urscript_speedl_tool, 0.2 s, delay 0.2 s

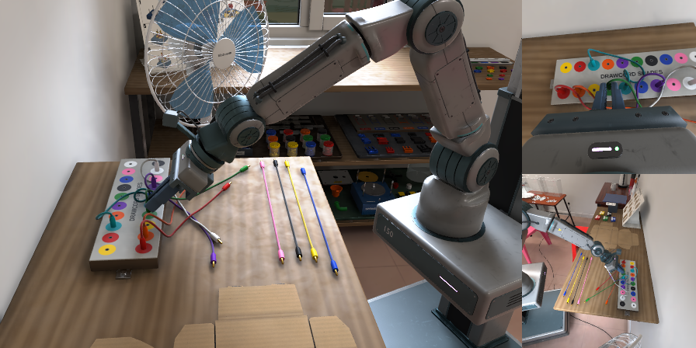R -185 492 743, -71 70 -6, -10 -1 99, 8. Camera 545, 1 50 87, 100 -2 0

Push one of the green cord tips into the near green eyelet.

speedl(in_tool([0.000, -0.002, 0.002, 0.00, 0.00, 0.00]), a=5)
rq_move(255)
